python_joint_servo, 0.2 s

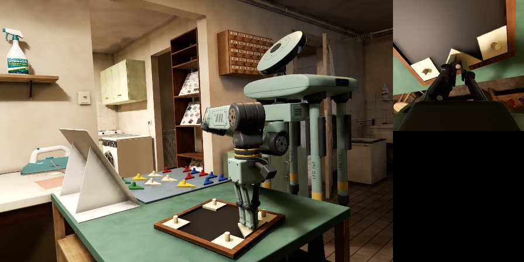R joints 3 110 -96 71 -70 91 -13, 736 336 38, 0 0 -100, -98 17 0, 9. Torso joints 580. Base. Camera 1194 773 294, -58 -81 -6, -81 58 -5
arm.servo_j([0.054, 1.911, -1.671, 1.243, -1.214, 1.590, -0.221])
arm.gripper.move(0.009)
torso.move(0.580)
base.move(0.000, 0.000, 0.000)

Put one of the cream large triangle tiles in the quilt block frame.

arm.servo_j([0.053, 1.907, -1.673, 1.248, -1.218, 1.584, -0.216])
arm.gripper.move(0.000)
